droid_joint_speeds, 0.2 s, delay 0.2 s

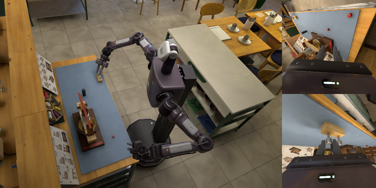R joints 49 78 -77 71 -36 40 37, 497 -460 78, 41 58 -71, -82 58 0, 24. L joints 101 129 -108 129 -58 25 104, 310 348 209, 42 -58 -70, 0 77 -64, 26. Torso joints 738. Base. Camera 481 858 1490, -20 -58 -79, -98 15 13

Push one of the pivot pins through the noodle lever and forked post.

[0.05, 0.08, 0.04, 0.10, -0.08, -0.02, 0.02, 1.00, 0.00, 0.00, 0.00, 0.00, 0.00, 0.00, 0.00, 0.76, 0.000, 0.000, 0.000, 0.00]
